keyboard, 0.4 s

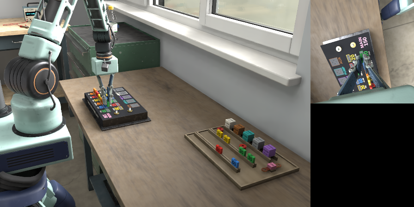R -204 550 1250, 0 100 -2, -91 -1 -42, 8. Base. Camera 645, 0 41 91, 100 0 0

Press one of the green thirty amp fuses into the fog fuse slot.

> f1 x8
